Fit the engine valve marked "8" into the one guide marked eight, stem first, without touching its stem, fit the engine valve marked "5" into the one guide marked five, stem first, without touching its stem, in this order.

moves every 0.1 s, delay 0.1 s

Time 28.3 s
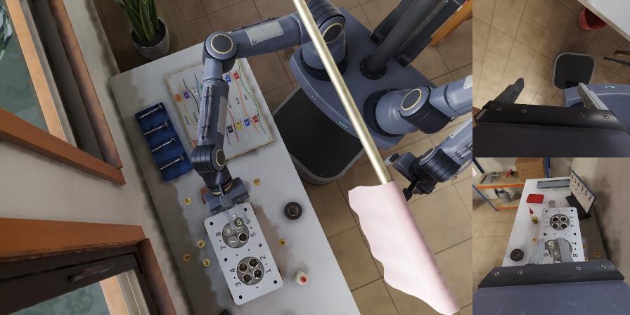C580 R502781253535564432411500455026e489753370 L624792287500600500428500570110e669691335

R504503491492504497500
R504504488490506495500
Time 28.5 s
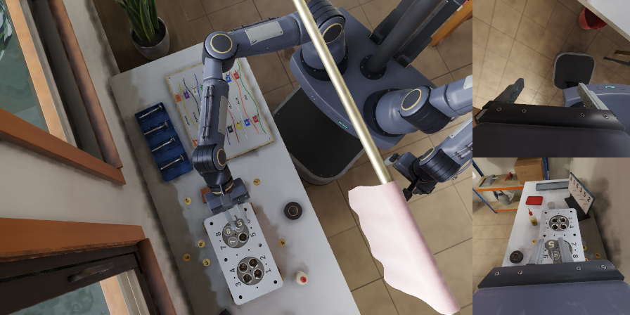C580 R503782251534560428409500457026e488756371 L624792287500600500428500570110e669691335

R505506485488507494500e496521504
R505506485486507495500e496522502
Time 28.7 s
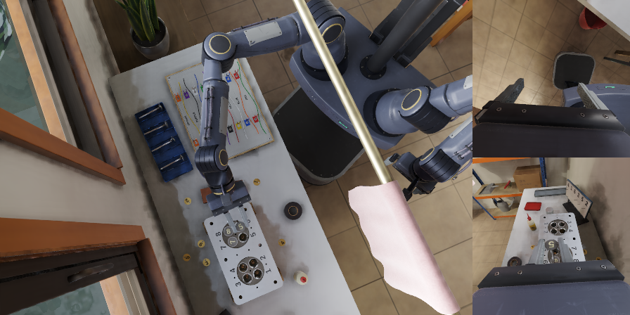C580 R504783249533555424408500461026e488757372 L624792287500600500428500570110e669691335

R506505486487507496500e497522502
R504505490490506497500
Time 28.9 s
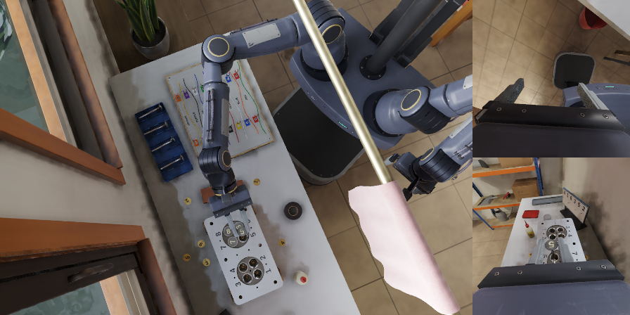C580 R504784245531547417406500465026e487762372 L624792287500600500428500570110e670692335

R503510494493504497500
R502513497
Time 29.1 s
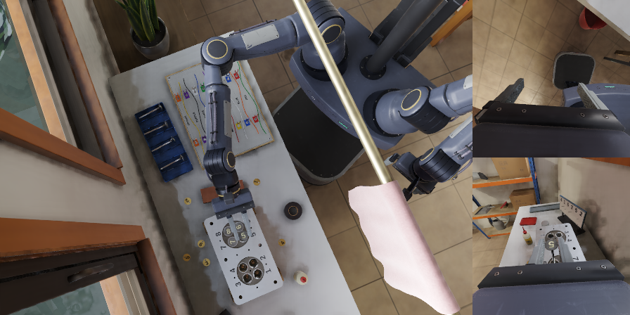C580 R505785243528539412405500470026e487765373 L624792287500600500428500570110e669692335

R501515499
R501515500
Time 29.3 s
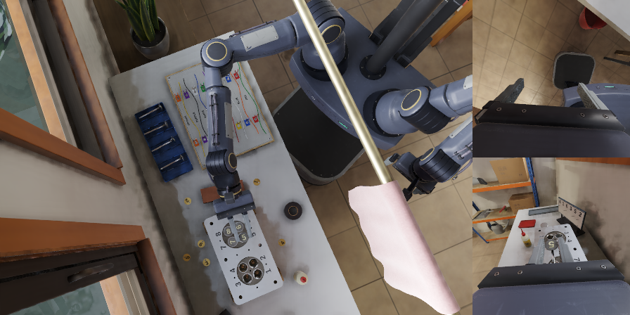C580 R506788242527536411404500471026e486768373 L624792287500600500428500570110e669692335

R500514501
R500511501
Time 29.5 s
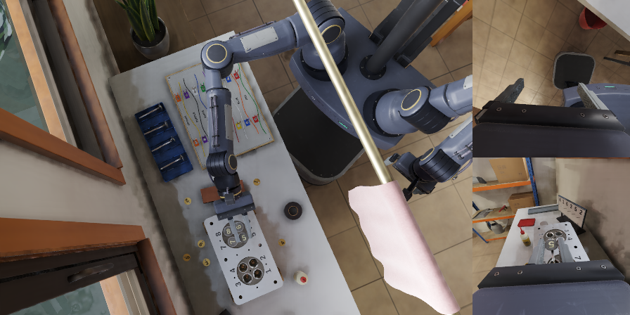C580 R506792242527536411404500471026e487770372 L624792287500600500428500570110e669692335

R500506501
hold
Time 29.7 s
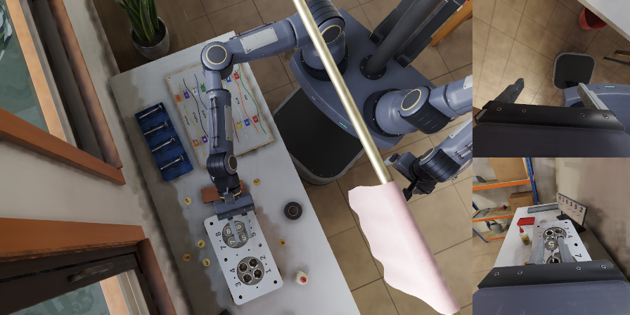C580 R505795242527536411404500471026e487772372 L624792287500600500428500570110e669692335

hold
R501499501
hold
R501500501499500500500
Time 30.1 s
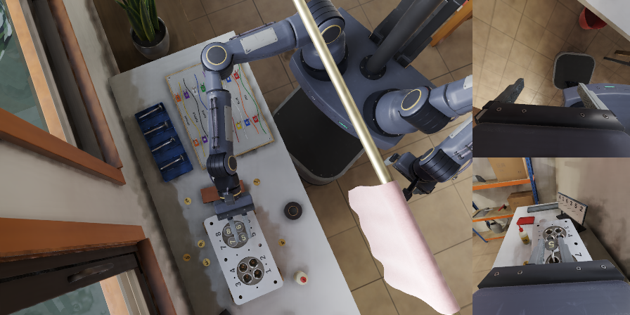C580 R505795242527536411404500471026e487772372 L624792287500600500428500570110e669692335

R501501501
R501502501
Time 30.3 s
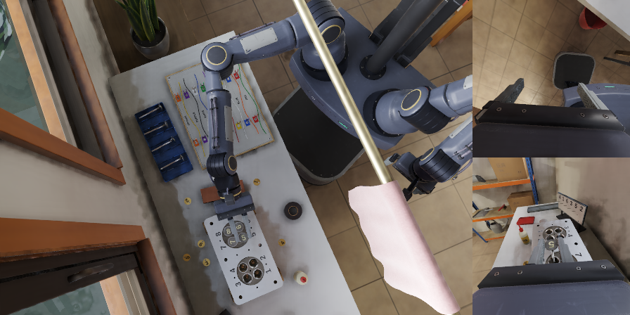C580 R505795242527536411404500471026e487772372 L624792287500600500428500570110e669692335

R501503501
R500503501
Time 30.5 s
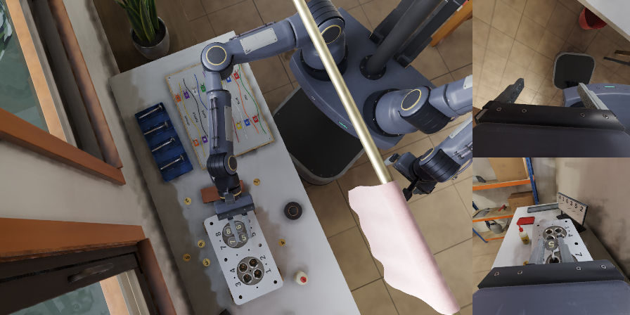C580 R506796242527536411404500471026e486773373 L624792287500600500428500570110e669692335

R500503501
R500503501
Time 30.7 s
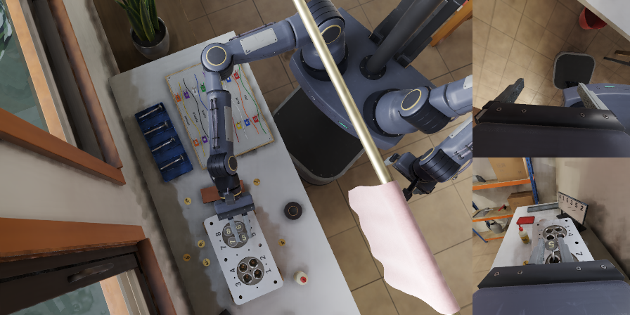C580 R506796242527536411404500471026e487774373 L624792287500600500428500570110e669692335

R501503501
R500502501
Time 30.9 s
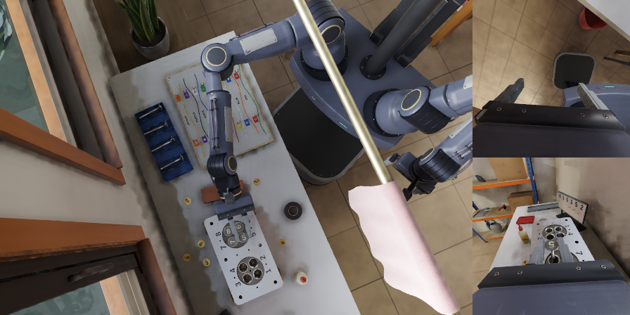C580 R506797242527536411404500471026e487774373 L624792287500600500428500570110e669692335

R500502501
R500503501
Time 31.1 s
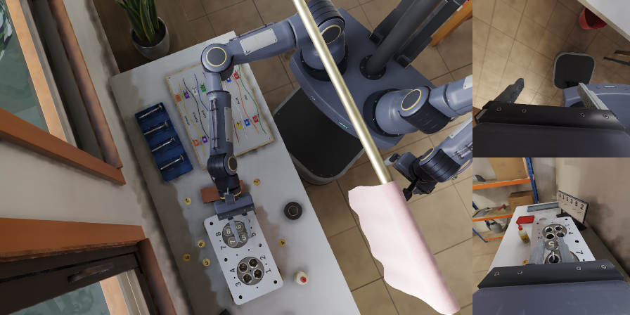C580 R506798242527536411404500471026e487775373 L624792287500600500428500570110e669692335

R501503501
R501503501
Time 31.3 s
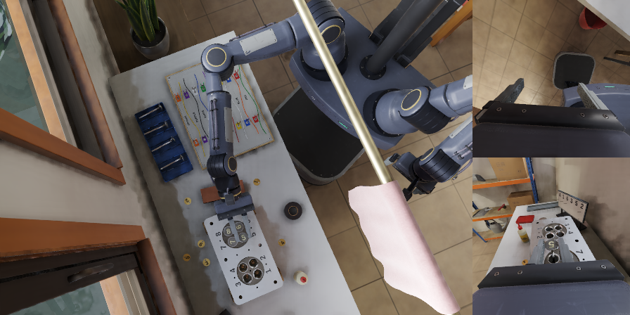C580 R505799242527536411404500471026e487775373 L624792287500600500428500570110e669692335

R501503501
R501504501
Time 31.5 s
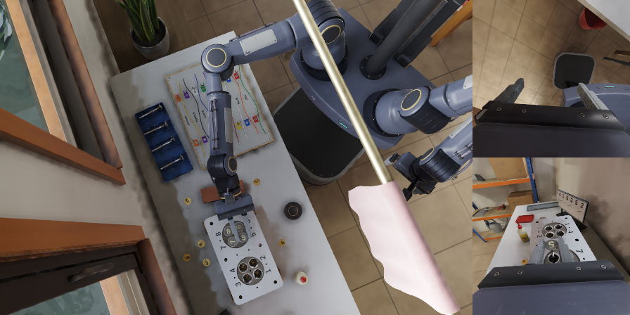C580 R505800242527536411404500471026e487776373 L624792287500600500428500570110e669692335

R501506501
R501508501e501508500
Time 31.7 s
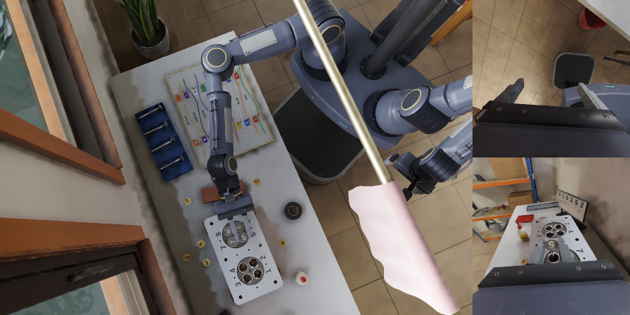C580 R505800242527535410404500471026e487776373 L624792287500600500428500570110e669692335

R501509501e501508500
R501507501e501506499
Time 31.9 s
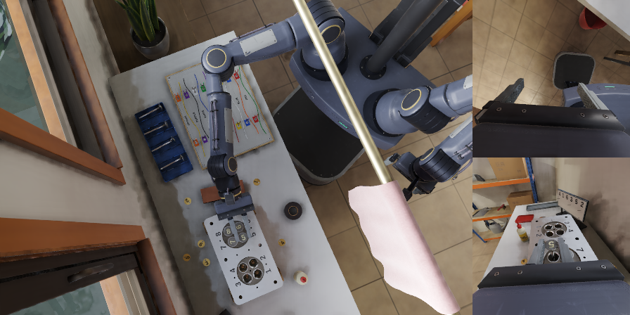C580 R505801242527535410404500471026e487777373 L623792287500600500428500570110e669692335

R501507501e501505499
R501506502e501505499
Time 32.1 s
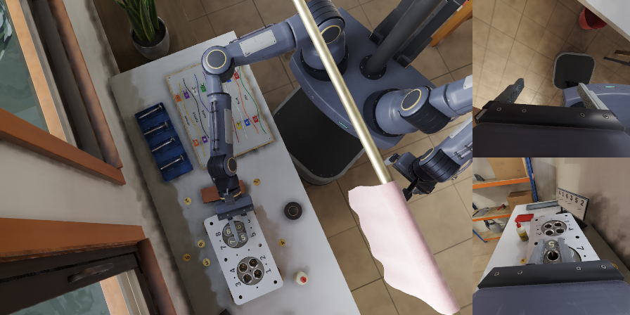C580 R505803242527535410404500471026e487779373 L624792287500600500428500570110e669692335

R501506502e500503500
R502506501e501504499
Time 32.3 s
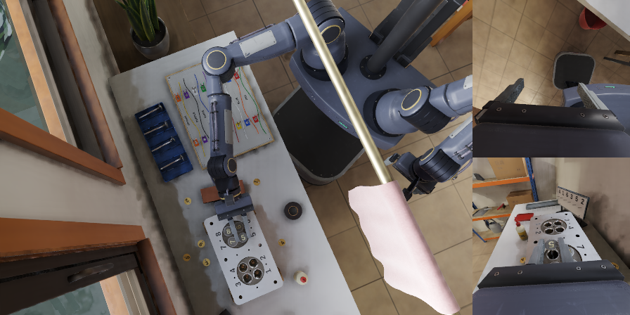C580 R505804242527535410404500471026e487780373 L623792287500600500428500570110e669691335

R502506501e501504499
R502504502e501504499
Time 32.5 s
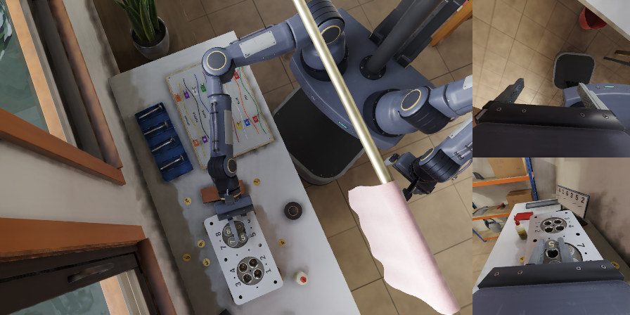C580 R505806242527536410404500471026e487781373 L624792287500600500428500570110e669692335

R502506502e501506499
R502505502e501506499
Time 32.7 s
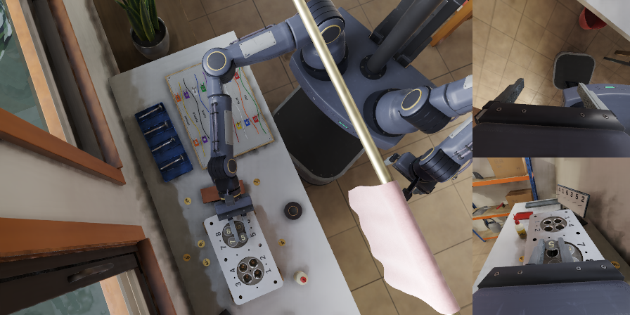C580 R505807242527536410404500471026e487781373 L623792287500600500428500570110e669691335

R502505502
R502504502
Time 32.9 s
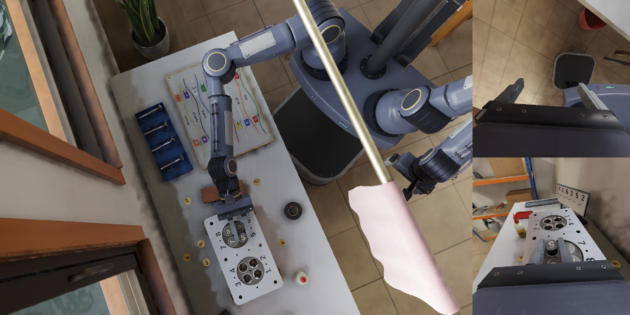C580 R505808242527535410404500472026e487782373 L623792287500600500428500570110e669691335

hold
hold
